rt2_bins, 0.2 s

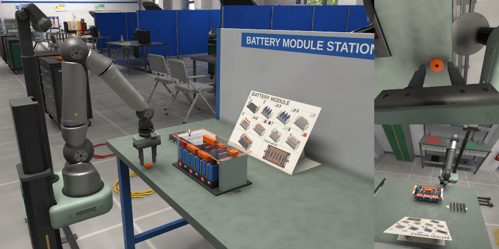R 319 -31 34, 0 0 -100, -100 0 0, 47. Base. Camera -237 -1271 634, 50 81 -31, 85 -53 -2

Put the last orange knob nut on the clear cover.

0 128 128 118 128 128 128 147 128 128 128
